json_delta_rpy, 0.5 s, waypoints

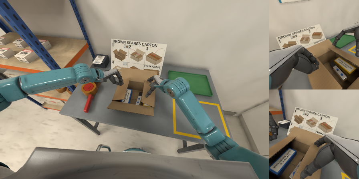R 483 -56 171, 8 48 -87, 99 -13 2, 96, tips 15 -12 123, 21 105 124, 4 106 125. L 494 111 186, -7 -48 -87, -96 27 -7, 0, tips 14 -42 123, 22 -51 125, 4 -50 125. Base. Head 3 54. Camera 119 4 645, 59 4 -81, 6 -100 0

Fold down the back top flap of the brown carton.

{"right": {"position": {"x": 8.9, "y": 9.0, "z": 10.7}, "rotation": {"roll": -4.7, "pitch": -2.5, "yaw": 16.3}, "thumb": {"thumb_x": 0.5, "thumb_y": -0.5, "thumb_z": 0.0}, "index": {"index_x": 0.1, "index_y": 1.2, "index_z": -0.7}, "middle": {"middle_x": 0.3, "middle_y": 0.4, "middle_z": -0.1}}, "left": {"position": {"x": -21.8, "y": -1.0, "z": 17.9}, "rotation": {"roll": 1.1, "pitch": -10.2, "yaw": -10.5}, "thumb": {"thumb_x": 0.2, "thumb_y": -2.1, "thumb_z": -0.3}, "index": {"index_x": -0.2, "index_y": 1.6, "index_z": -0.1}, "middle": {"middle_x": -0.9, "middle_y": -0.5, "middle_z": 0.1}}, "base": {"forward": 0.2, "left": 0.0, "turn_left": 0.0}}
